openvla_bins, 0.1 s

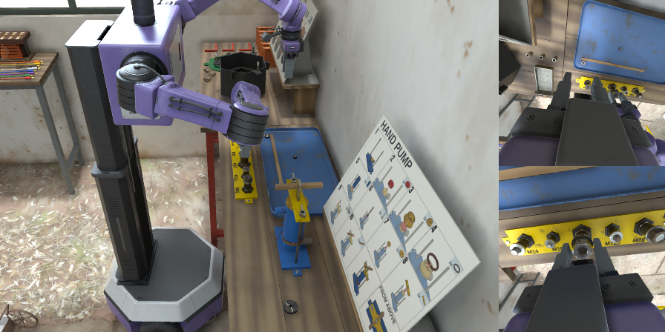R -16 -57 1456, -2 78 62, 15 62 -77, 40. L 135 -333 1498, -2 79 62, 9 61 -78, 36. Base. Camera 931, 2 -79 -62

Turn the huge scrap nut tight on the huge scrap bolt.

128 128 128 129 93 100 109 128 128 128 128 128 128 99 128 128 128
